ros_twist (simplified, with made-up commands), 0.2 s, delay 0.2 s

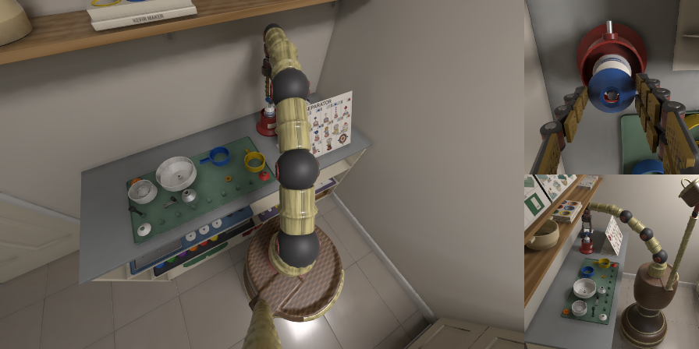R 660 -469 227, 0 0 -100, -97 24 0, 57. Base. Camera 31 139 821, 40 -35 -85, -66 -75 0

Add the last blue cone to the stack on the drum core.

twist: {linear: {x: 0.001, y: -0.002, z: -0.005}, angular: {x: 0.00, y: 0.00, z: 0.00}}
gripper: {position: 0.051}
cmd_vel: {linear: {x: 0.000, y: 0.000}, angular: {z: 0.00}}
